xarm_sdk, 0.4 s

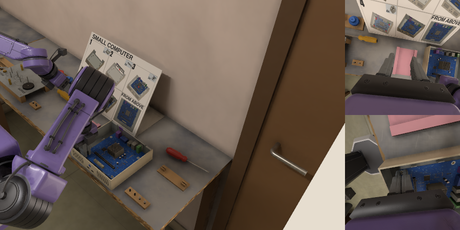R 416 39 29, 0 0 -100, 100 -1 0, 6. L 493 217 184, 50 0 -87, 0 -100 0, 46. Base. Camera -56 -701 974, 60 45 -66, 65 -75 8
right.set_servo_cartesian([416.5, 39.0, 29.2, 180.0, 0.2, 89.5])
right.set_gripper_position(58)
left.set_servo_cartesian([492.9, 217.4, 184.4, 180.0, -29.9, 0.0])
left.set_gripper_position(412)
base.move(0.0, 0.0, 0.0)

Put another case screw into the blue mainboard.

right.set_servo_cartesian([416.1, 41.6, 30.6, 180.0, 0.2, 89.5])
right.set_gripper_position(0)
left.set_servo_cartesian([493.8, 217.5, 184.1, 180.0, -29.9, 0.0])
base.move(0.2, 0.0, 0.0)
